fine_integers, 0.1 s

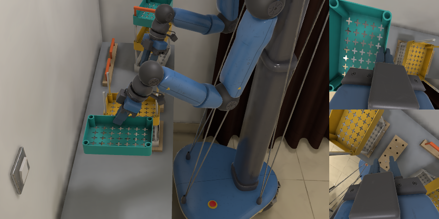R 386 -86 233, 33 23 -91, 58 -82 0, 30. L 520 275 304, 47 -7 -88, -15 -99 -1, 6. Base. Camera 532 1216 1264, -12 -71 -70, -99 14 3
38633,-8582,23296,-28180,-8944,-6002,3048,51977,27468,30437,30080,-2337,7536,614,0,0,0

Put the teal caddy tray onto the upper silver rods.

38598,-8589,23331,-28169,-8937,-6002,3048,50644,22272,31468,30048,-2425,7541,14,12,7,0
